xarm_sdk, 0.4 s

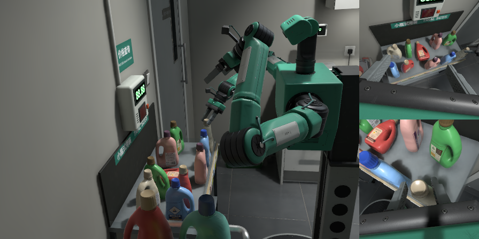R 495 -283 1012, 53 41 -75, 61 -80 -1, 47. L 391 229 1407, 66 -34 -67, -47 -89 -1, 110. Base. Camera 308 1362 1716, 18 -91 -38, -98 -17 -7
right.set_servo_cartesian([495.1, -282.7, 1012.2, -179.5, -41.7, 36.9])
right.set_gripper_position(364)
left.set_servo_cartesian([390.6, 229.2, 1407.0, -179.5, -47.7, -28.1])
left.set_gripper_position(850)
base.move(0.0, 0.0, 0.0)

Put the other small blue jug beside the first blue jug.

right.set_servo_cartesian([489.2, -246.7, 1059.2, -179.3, -41.7, 35.5])
left.set_servo_cartesian([389.5, 228.6, 1407.6, -179.4, -47.7, -28.2])
base.move(0.1, -0.1, 0.0)
